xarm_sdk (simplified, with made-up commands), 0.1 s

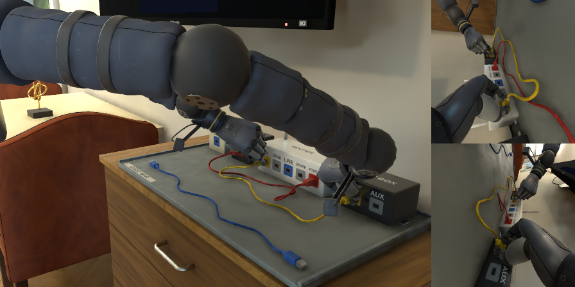R 662 -427 903, 69 3 -72, 2 100 6, 4, tips 22 35 123, 16 62 126, 7 45 63, -10 43 56, -22 42 51. L 674 -156 900, 72 -4 -70, 1 100 -5, 2, tips 14 -35 124, 17 -58 125, 7 -45 63, -11 -44 55, -22 -42 51. Base. Camera -28 -876 1247, 59 75 -29, 79 -62 0
right.set_servo_cartesian([662.2, -427.4, 903.0, 175.6, 43.4, 176.0])
right.set_gripper_position(33)
right.move_thumb(21.8, 35.0, 123.4)
right.move_index(15.9, 62.2, 125.7)
right.move_middle(6.5, 45.3, 62.9)
right.move_ring(-9.7, 42.9, 55.8)
right.move_little(-21.9, 41.9, 50.8)
left.set_servo_cartesian([673.7, -156.2, 899.9, -176.2, 45.6, -178.1])
left.set_gripper_position(15)
left.move_thumb(14.3, -34.8, 124.0)
left.move_index(16.5, -58.1, 124.8)
left.move_middle(6.9, -45.0, 62.8)
left.move_ring(-10.7, -43.5, 55.5)
left.move_little(-22.5, -41.9, 50.8)
base.move(0.0, 0.0, 0.0)

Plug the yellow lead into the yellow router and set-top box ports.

right.set_servo_cartesian([656.2, -426.5, 900.2, 176.0, 45.6, 175.8])
right.set_gripper_position(48)
right.move_thumb(22.4, 33.8, 123.2)
right.move_index(15.5, 63.2, 125.7)
right.move_ring(-9.8, 43.1, 55.6)
right.move_little(-21.4, 41.3, 50.9)
left.set_servo_cartesian([676.3, -155.2, 898.4, -176.4, 45.7, -178.1])
left.set_gripper_position(0)
left.move_thumb(18.2, -65.7, 110.0)
left.move_index(22.0, -27.2, 108.8)
left.move_middle(6.8, -45.0, 62.9)
left.move_ring(-10.8, -43.6, 55.2)
left.move_little(-22.0, -41.9, 51.1)
base.move(-0.1, 0.0, 0.0)
